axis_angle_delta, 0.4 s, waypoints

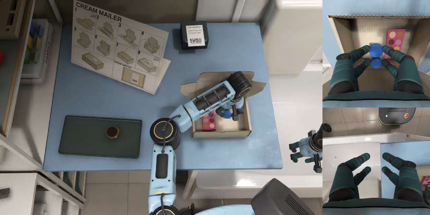R 345 -251 1002, 0 0 -100, 0 100 0, 26, tips 18 -21 131, 19 21 131, -19 21 131, -19 -21 131. L 530 3 959, 0 0 -100, -6 100 0, 23, tips 18 19 130, 19 -20 130, -19 -20 131, -19 20 131. Base. Camera -14 242 2159, 41 2 -91, 5 -100 0

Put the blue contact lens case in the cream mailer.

right position: 0.0 0.0 0.0; gripper: 2.6; thumb: 0.0 0.0 0.0; index: 0.0 0.0 0.0; middle: 0.0 0.0 0.0; ring: 0.0 0.0 0.0
left position: -0.1 -0.1 -1.8; gripper: 0.8; thumb: 0.0 -0.7 -0.2; index: 0.0 1.2 -0.4; middle: 0.0 1.3 -0.5; ring: 0.0 -1.1 -0.4
base: 0.0 0.0 0.0
